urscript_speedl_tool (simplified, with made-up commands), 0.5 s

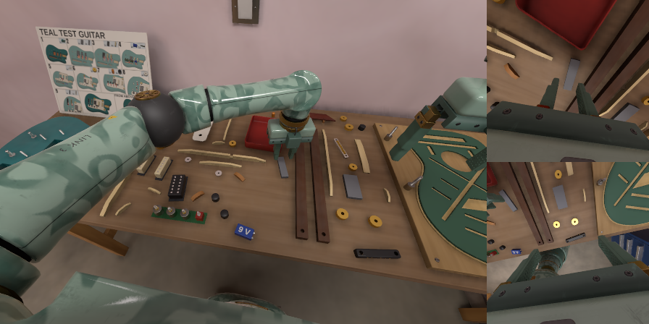R 317 241 198, 0 100 0, 98 0 -17, 110. L 119 432 365, -1 100 1, 100 1 9, 34. Base. Head 10 52. Camera 1361, 0 79 62, 100 0 0

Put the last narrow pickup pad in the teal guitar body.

right: speedl(in_tool([0.000, 0.000, 0.000, 0.00, 0.00, 0.00]), a=5)
right: rq_move(0)
left: speedl(in_tool([-0.002, 0.008, 0.028, 0.00, -0.01, 0.00]), a=5)
left: rq_move(176)
set_base([0.000, 0.000, 0.000])
set_head([0.00, 0.00])
